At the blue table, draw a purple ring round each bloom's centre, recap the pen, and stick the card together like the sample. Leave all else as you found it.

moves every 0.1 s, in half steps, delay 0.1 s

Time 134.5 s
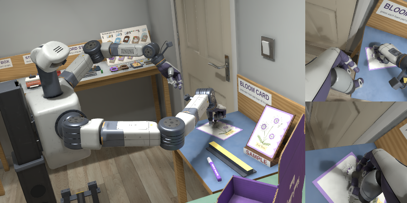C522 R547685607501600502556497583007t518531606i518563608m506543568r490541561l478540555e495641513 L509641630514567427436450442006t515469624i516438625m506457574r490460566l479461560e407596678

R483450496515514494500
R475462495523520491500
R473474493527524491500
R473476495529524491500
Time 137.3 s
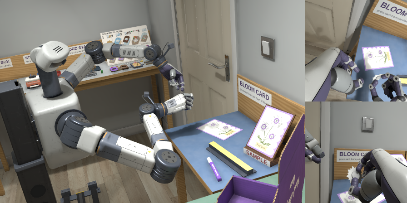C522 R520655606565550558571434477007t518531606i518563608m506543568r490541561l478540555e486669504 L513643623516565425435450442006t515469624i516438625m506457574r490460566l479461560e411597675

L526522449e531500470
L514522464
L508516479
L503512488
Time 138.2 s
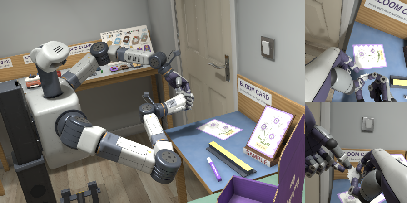C522 R520655606565550558572434477007t518531606i518563608m506543568r490541561l478540555e486669504 L517648613518563425435450443006t515469624i516438625m506457574r490460566l479461560e417597670

L503510488
L504512485
L503510490
L501506494
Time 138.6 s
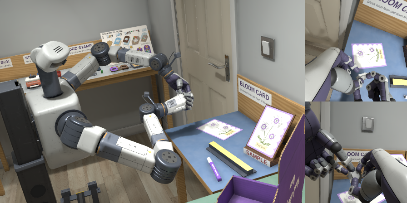C522 R520655606565550558572434477007t518531606i518563608m506543568r490541561l478540555e486669504 L518650611517564425435450443006t515469624i516438625m506457574r490460566l479461560e419598669

hold
L500498500500500498500
hold
hold
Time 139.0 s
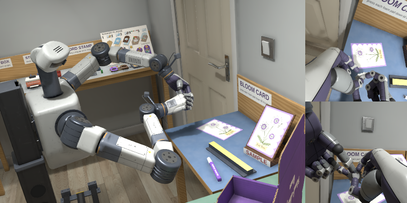C522 R520655606565550558572434477007t518531606i518563608m506543568r490541561l478540555e486669504 L518650610518563425435450443006t515469624i516438625m506457574r490460566l479461560e419598669

L502500500t500496500i500504500
hold
L500502498t500496500i500504500
Lt500496500i501505500
hold
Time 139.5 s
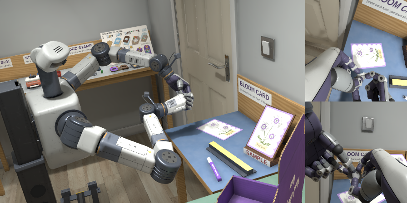C522 R520655606565550558572434477007t518531606i518563608m506543568r490541561l478540555e486669504 L518651610518563425435450443000t515465624i516443625m506457574r490460566l479461560e419598669

Lt500496500i501505500
Lt500496500i500504500
hold
Lt500496500
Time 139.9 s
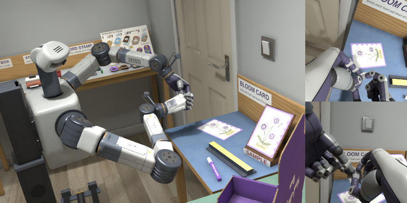C522 R520655606565550558572434477007t518531606i518563608m506543568r490541561l478540555e486669504 L518651610518563425435450443000t515461624i516447626m506457574r490460566l479461560e419598669

Lt500498499i501505498
Lt500495498i501507497m500500497r500500497l500500498
hold
Rt499501500 Lt501493498i501507498m500500497r500500497l500500497
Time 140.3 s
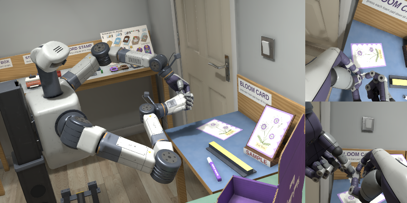C522 R520655606565550558572434477006t518532606i518562607m506543568r490541561l478540555e486669504 L518651610518563425435450443000t515460624i517449625m506457573r490460564l479461558e419598669

Rt500499500i500501500 Lt501492498i501508498m500500497r500500497
Rt500498501i499503501 Lm500500497l501499498
Rt500495501i499505501 Li501509497m500500497r500500497l501499498
Rt500494501i499506500 Lm500500497l501499498
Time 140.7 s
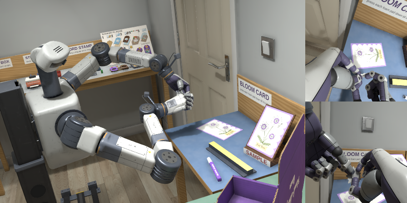C522 R520655606565550558572434477007t517531606i518563607m506543568r490541561l478540555e486669504 L518651610518563425435450443000t515460624i517449625m506457569r490460561l479460556e419598669

Rt499494501i499506500m500500503r500500502l500500502 Lm500500497r500499497l500500498
Rt500497500m500500504
Rm500500504r500500502 Li501507498m500499498l500499498
Rm500500503r500500502l500500502
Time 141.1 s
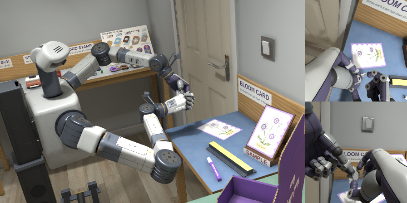C522 R520655606565550558572434477017t517525607i517569607m506543572r490541563l478540557e486669504 L518651610518563425435450443000t515460625i517450625m506457566r490459558l478460553e419598669

Rr500500502 Lt502492497m500499498r500499499
Rr500500502
R500498496
R497498490r500499501l501499501
